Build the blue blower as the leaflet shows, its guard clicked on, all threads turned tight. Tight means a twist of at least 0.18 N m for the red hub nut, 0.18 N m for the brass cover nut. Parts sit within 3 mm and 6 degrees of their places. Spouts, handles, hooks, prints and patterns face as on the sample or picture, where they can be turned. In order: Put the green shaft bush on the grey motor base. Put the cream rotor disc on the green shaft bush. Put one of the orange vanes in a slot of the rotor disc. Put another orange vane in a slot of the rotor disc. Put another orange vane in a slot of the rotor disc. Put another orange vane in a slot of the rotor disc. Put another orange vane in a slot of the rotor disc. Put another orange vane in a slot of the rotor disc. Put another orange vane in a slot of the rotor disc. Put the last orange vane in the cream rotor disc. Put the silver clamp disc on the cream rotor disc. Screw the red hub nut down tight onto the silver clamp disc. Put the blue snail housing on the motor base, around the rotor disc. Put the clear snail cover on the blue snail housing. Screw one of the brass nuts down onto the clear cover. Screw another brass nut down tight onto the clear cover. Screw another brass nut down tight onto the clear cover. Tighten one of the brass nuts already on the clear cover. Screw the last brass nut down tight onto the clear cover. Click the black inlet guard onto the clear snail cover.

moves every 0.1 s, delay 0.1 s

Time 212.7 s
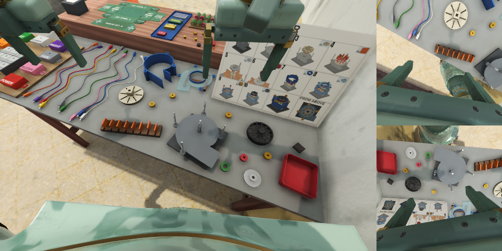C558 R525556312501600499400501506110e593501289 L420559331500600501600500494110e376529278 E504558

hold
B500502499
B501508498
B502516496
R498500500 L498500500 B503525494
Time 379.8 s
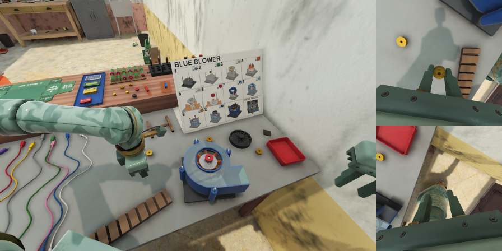C546 R598594286500600499585499447034e637542225 L467613307500600501537501407024e392554303 E515546

L551466482500507500500
L553469481499508500500
L554473480499508500500
L556477480500508499500
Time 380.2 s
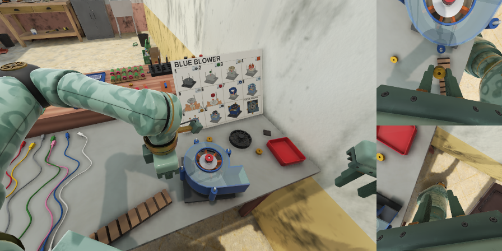C546 R598594285500600499585499447034e637542225 L490598299500600501526501404024e417544318 E515546

L556482480500508499500
L550490481500507499500
L542496484500506499500
L529500490499504498500
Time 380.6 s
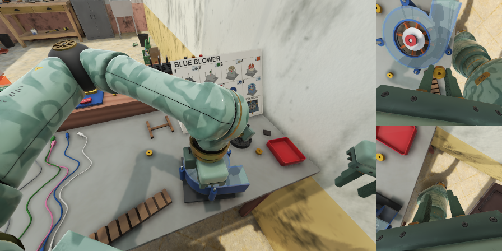C546 R598594286500600499585499447034e637542225 L512592291499600501515502401024e445536322 E515546

L516502495499502498500e514508499
L507502498500501499500
hold
L500499500
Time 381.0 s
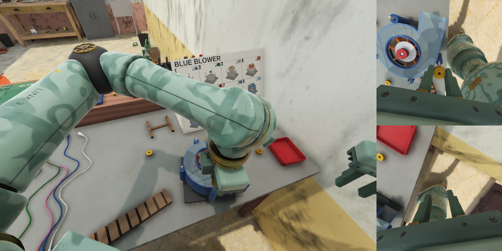C546 R598594285500600499585499447034e637541225 L519592289501600501512501401024e454537321 E515546

hold
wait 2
L500509500
L499517500
L499515500
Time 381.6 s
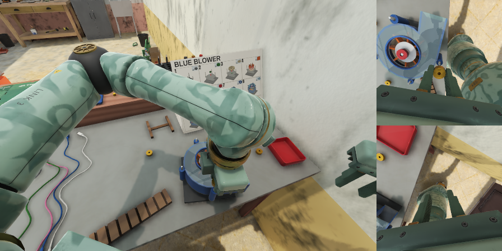C546 R598594285500600499585499447034e637541225 L519594289501600501512501401024e454538321 E515546

L500510500
L500507499
L500504499
L500502500
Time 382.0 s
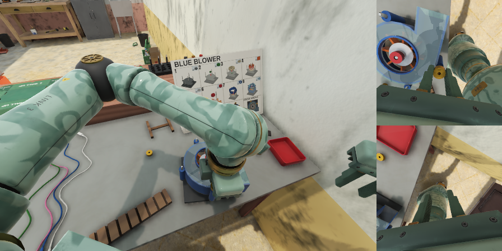C546 R598594285500600499585499447034e637541225 L519599289501600501512501401024e454542321 E515546

L500503500
L500504499
L499504499
L499504500
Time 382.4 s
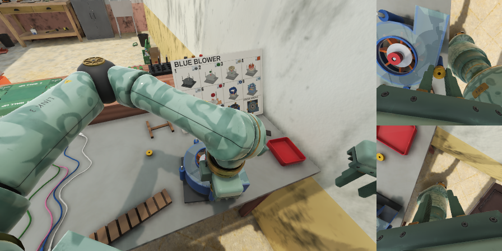C546 R598594285500600499585499447034e637541225 L519601289501600501512501401024e454543321 E515546

L500504500
L500503500
hold
hold
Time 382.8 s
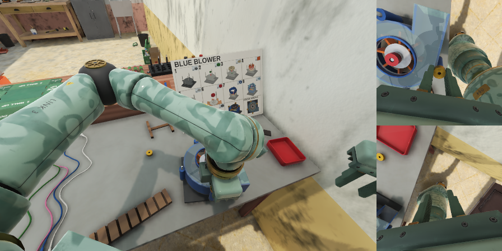C546 R598594285500600499585499447034e637542225 L519602289501600501512501401023e454544322 E515546

L499501500500514500500e499510500
L499500500500530500500
L499500500500541500500
L500500500500548500500e499519498
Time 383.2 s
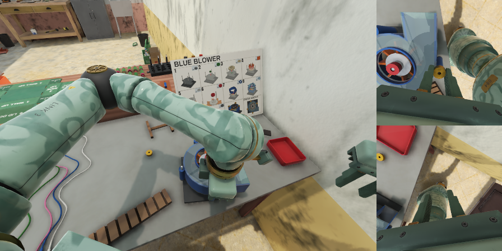C546 R598593285500600499585499447034e637541225 L518602289501600501483501401023e454547321 E515546

L500500500500552500500
L500500500500552500500e500521497
L500500500500552500500
L500500500500552500500e501521495
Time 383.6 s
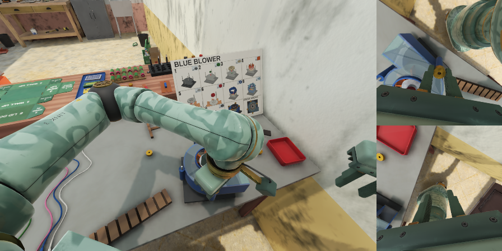C546 R598594285500600499585499447034e637541225 L518602289501600500419501442023e454555320 E515546

L500500500500552500500
L500500500500551500500e502520494
L500500500501552500500
L500500500501552500500
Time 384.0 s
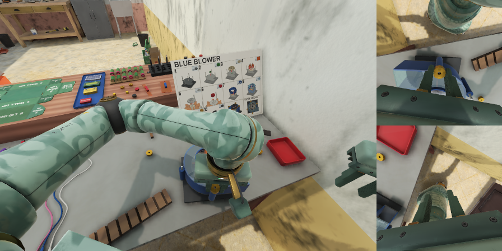C546 R598594285500600499585499447034e637541225 L518603289501600500401501516023e454564318 E515546

L500500500500552500500
L500500500500551500500e501505498
L500500500500551500500e500499501
L500500500500552500500e500501500
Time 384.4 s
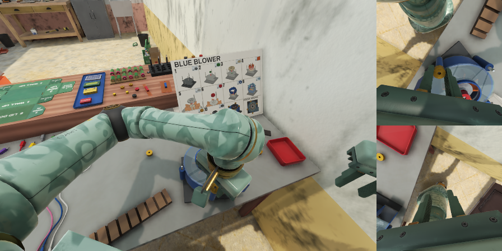C546 R598594285500600499585499447034e637542225 L519603289500600500442500582023e455569317 E515546

L500500500501552500500e500502499
L499501500500550500500e500501500
L499501500500544500500e499499501
L499501500500535500500e499499501
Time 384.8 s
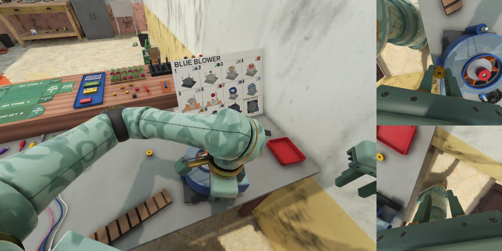C546 R598594285500600499585499447034e637541225 L519602289500600500515500599023e455569316 E515546

L499501500500520500500
hold
hold
L500501500500498500511
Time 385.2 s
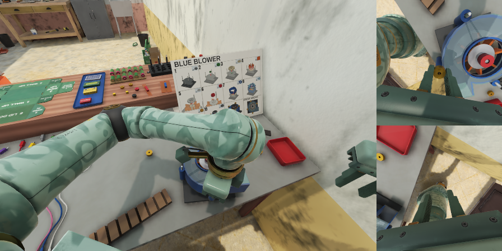C546 R598594285500600499585500447034e637541225 L519602289500600500539500592023e455569317 E515546

L500501500500495500500
L499500500500483500500
L499499499500469500500
L500499499500457500500
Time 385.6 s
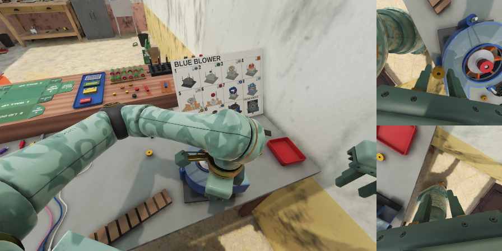C546 R598594285500600499585499447034e637541225 L519603289500600500522500598034e455568317 E515546

L500499500500450500500e498482505
L499499500500446500500
L499500500500446500500
L500500499500446500500e499481504
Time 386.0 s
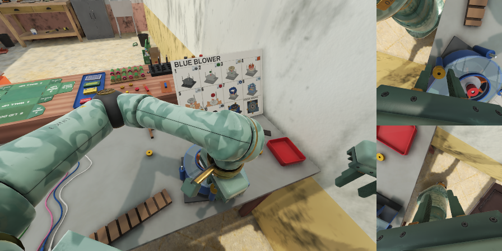C546 R598594285500600499585499447034e637542225 L519603289500600500448500585034e454560319 E515546

L500499499500446500500
L500499499500446500500
L500499500500446500500e499481503
L500499500500446500500
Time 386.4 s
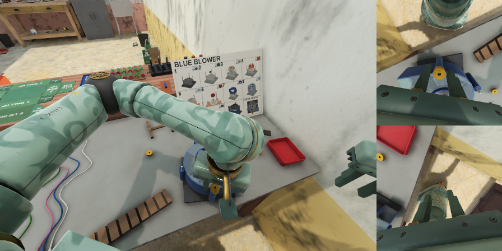C546 R598594285500600499585499447034e637542225 L519603289501600501402501520034e454551321 E515546

L499499500500446500500
L499499499500446500500e501481500
L500499499500446500500
L500500500500446500500
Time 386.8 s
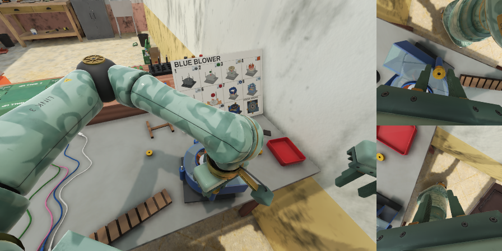C546 R598594285500600499585499447034e637542225 L519603289501600501419501442034e454542321 E515546

L500500500500446500500
L500499500500446500500e503482498
L499499500500445500500
L499499499500446500500
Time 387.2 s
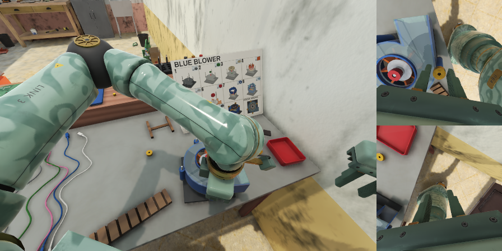C546 R598594285500600499585499447034e637541225 L519603289501600501487501401034e456533321 E515546

L500499499500446500500
L500499499500446500500e503482496
L500499500500447499500
L499500500500454499500
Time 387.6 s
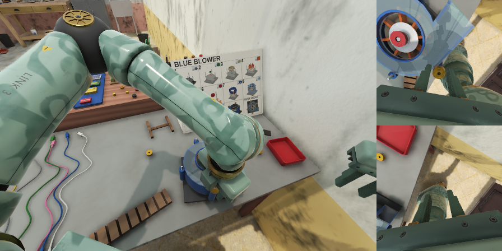C546 R598594285500600499585499447034e637541225 L519602289500600501564501423034e458524319 E515546

L499500500500463500500
L500499499500478500500
L500499499500491500466
hold
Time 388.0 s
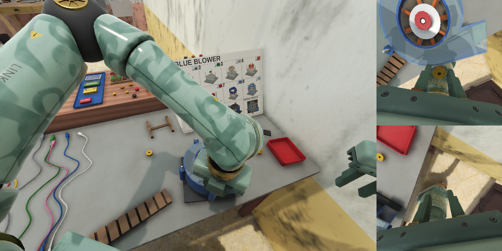C546 R598594285500600499585499447034e637541225 L519602288501600501591500460034e459518317 E515546

L500500500500504500500
L500500500500516500500
L500500500500529500500
L500500500500542500500
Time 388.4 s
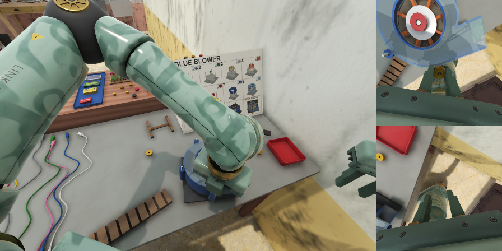C546 R598594285500600499585499447034e637541225 L519602289501600501584500446023e459519317 E515546

L500500500500550500500
L500500500500554500500e494525507
L500500500500555500500
L500500500500554500500
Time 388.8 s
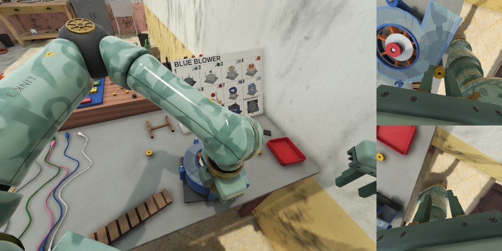C546 R598594285500600499585499447034e637541225 L519602289501600501524501403023e457527319 E515546

L500500500500555500500
L500500500500555500500
L500500499500554501500e498522502
L500500499500555501500
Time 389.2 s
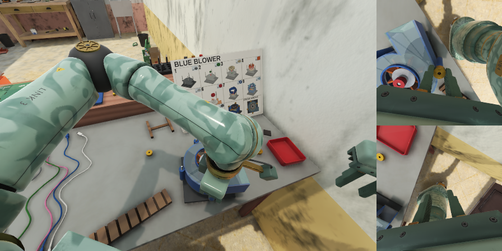C546 R598594285500600499585500447034e637541225 L519602289501600501444501417023e455536321 E515546

L500500499500554500500
L500500499500555500500
L500500499500555500500e499521499
L500500499500554500500
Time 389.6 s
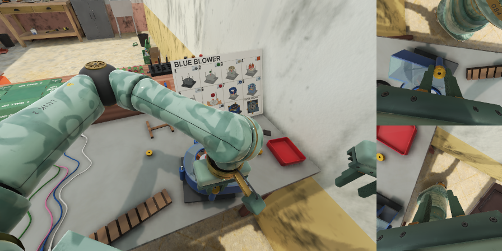C546 R598594285500600499585499447034e637542225 L519603289501600501401501486023e454545321 E515546

L499500499500554500500
L499500499500555500500e501522497
L499500499500555500500
L499500499500555500500
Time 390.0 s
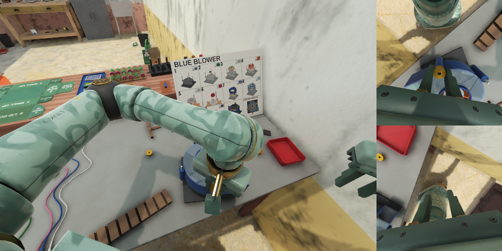C546 R598594285500600499585500447034e637541225 L518603289501600500423501563023e453554321 E515546

L499500499500555500500e502521495
L499500500501555500500
L499500500501554500500e502521494
L499500500500547500500
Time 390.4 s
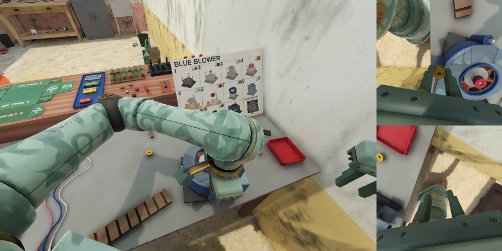C546 R598594285500600499585500447034e637541225 L518603289501600500494500600023e454563319 E515546

L499500500500537500500
L499500500501521500500
hold
hold
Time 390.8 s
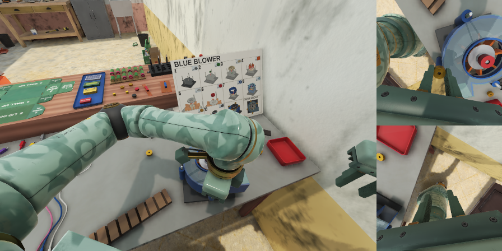C546 R598594285500600499585500447034e637541225 L518603289500600500539500592023e455568317 E515546

L499500500500498500511
L499500500500494500500
L499500500500483500500
L500500500500470500500e499491503
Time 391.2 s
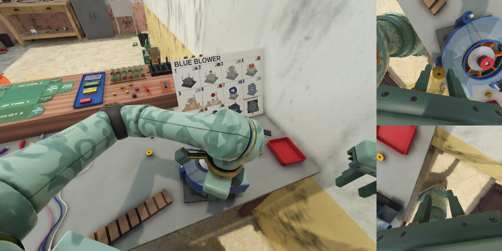C546 R598594285500600499585499447034e637541225 L518603289500600500533500594034e455568317 E515546

L500499500500457500500
L500499499500449500500e498482505
L500499499500446500500
L500499500500446500500
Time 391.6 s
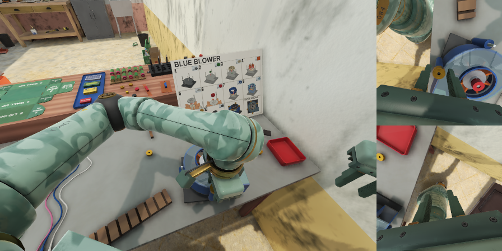C546 R598594285500600499585499447034e637542225 L518603289500600500467500594034e454562319 E515546

L500500500500446500500e499481504
L500500499500446500500
L499499499500446500500
L499499500500446500500e501480502
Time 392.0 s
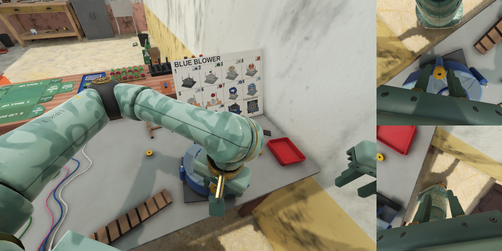C546 R598594285500600499585499447034e637542225 L519603289501600500408501540034e454553321 E515546

L500499500500446500500
L500499500500446500500
L500499499500446500500e502481500
L500499499500446500500
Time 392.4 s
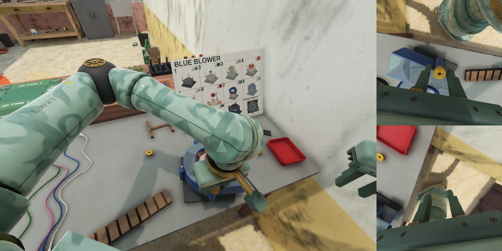C546 R598594285500600499585499447034e637541225 L519603289501600501408501460034e454544321 E515546

L500499500500445500500
L500499500500446500500e501480499
L499500499500446500500
L499500499500446500500
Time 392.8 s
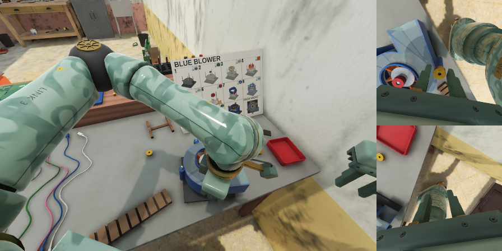C546 R598594285500600499585499447034e637541225 L519603289501600501467501405034e455535321 E515546

L500499500500446500500e503482497
L500499500500445500500
L500499499500446500500
L500499499500448499500
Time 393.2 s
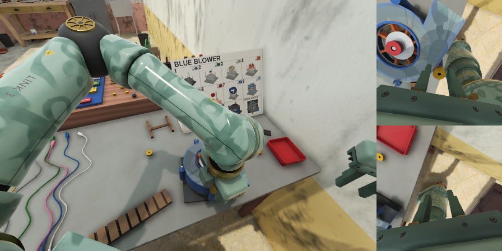C546 R598593285500600499585499447034e637541225 L519602289500600501547501412034e457526319 E515546

L499499500500454499500
L499500500500463500500
L500500500500478500500
L500499500500492500466
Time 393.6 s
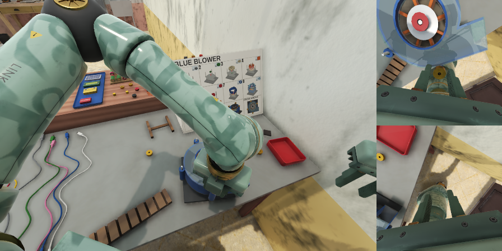C546 R598593285500600499585499447034e637541225 L519603289500600501590500457034e459518317 E515546

hold
L500500499500503500500
L500500499500516500500e497511504
L500500499500529500500
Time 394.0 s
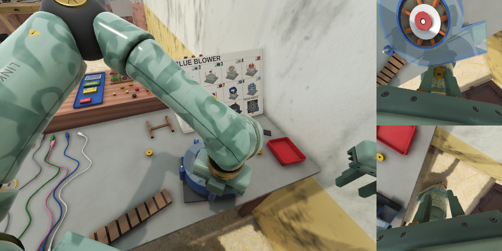C546 R598593285500600499585499447034e637541225 L519602289501600501590500456023e460517316 E515546

L500500499500542500500
L500500499500551500500
L500500499500554500500
L500500499500555500500
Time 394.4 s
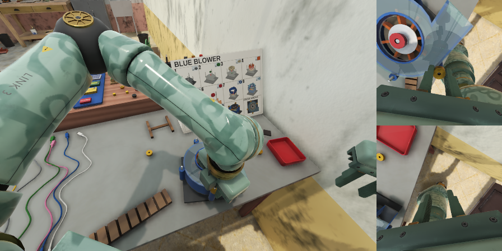C546 R598594285500600499585499447034e637541225 L519602289501600501543501410023e457524319 E515546

L499500500500554500500
L499500500500555500500e495524504
L499500500500555501500
L500500500500554500500
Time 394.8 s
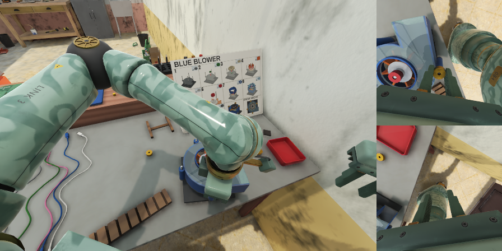C546 R598594285500600499585500447034e637541225 L519603289501600501463501407023e455534321 E515546

L500500500500555500500
L500500500500555500500e498522501
L500500500500554500500
L500500500500554500500
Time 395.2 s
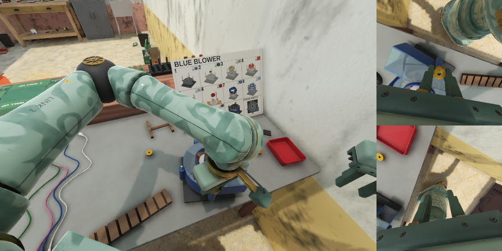C546 R598593285500600499585499447034e637541225 L519602289501600500406501465023e454542321 E515546

L500500500500555500500e499522498
L500500500501555500500
L500500500501555500500
L500500500500554500500e501521497
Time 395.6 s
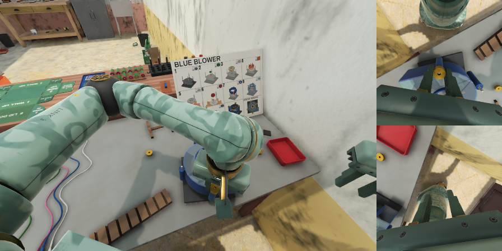C546 R598594285500600499585499447034e637542225 L518603289501600500411501546023e454552321 E515546

L500500500500555500500
L500500500501556500500
L500500500501555500500e502522494
L500500500500553500500
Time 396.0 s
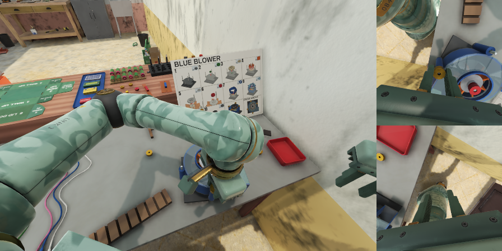C546 R598593285500600499585499447034e637541225 L518603289500600500475500597023e454560319 E515546

L500500500500546500500
L500500500500537500500
L500500500500522500500
hold
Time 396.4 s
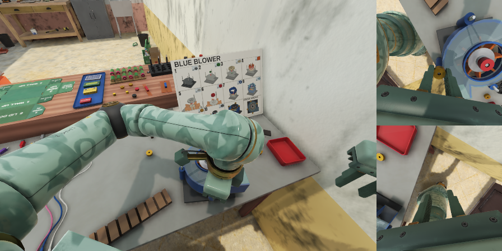C546 R598594285500600499585499447034e637541225 L518603289500600500537500593023e455567317 E515546

hold
L500500500500498500511
L500500500500495500500
L500500500500483500500e499497501
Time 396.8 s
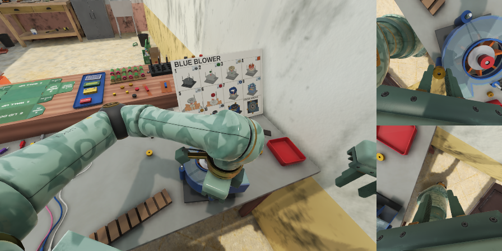C546 R598594285500600499585499447034e637541225 L518603289500600500537500593034e455568317 E515546

L500500499500470500500
L500499499500458500500
L500499500500449500500e498482506
L500499500500446499500
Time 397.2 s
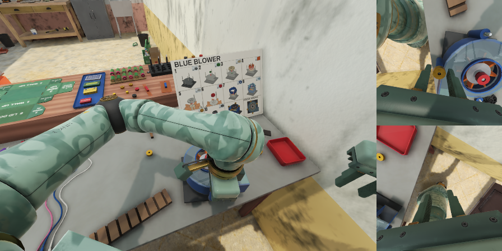C546 R598594285500600499585499447034e637542225 L518603289500600500487500599034e454564318 E515546

L500499499500446499500
L499499499500446500500e499480504
L499500500500446500500
L500500500500445500500
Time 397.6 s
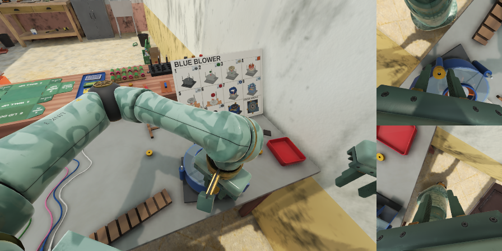C546 R598594285500600499585499447034e637541225 L518603289501600500419501558034e454555320 E515546

L500499500500446500500e501480502
L500499499500446500500
L500499499500446500500
L500499500500446500500e500481501
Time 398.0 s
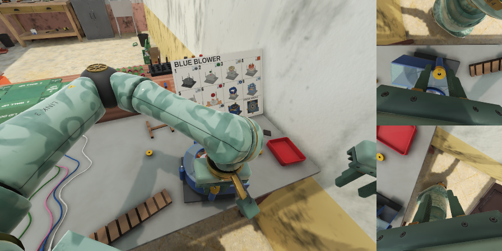C546 R598594285500600499585499447034e637541225 L519603289501600501402501480034e454546321 E515546

L500499500500445500500
L499500499499445500500
L499499499500446500500
L500499500500446500500e503482498
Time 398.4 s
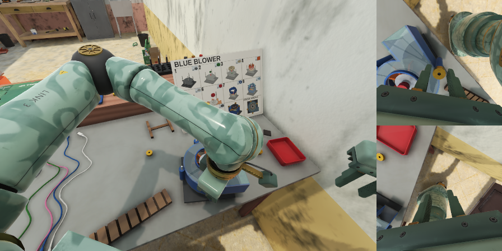C546 R598594285500600499585499447034e637541225 L519603289501600501449501414034e455537321 E515546

L500499500500446500500
L500500500500446500500
L500499499500445500500
L500499499500446499500
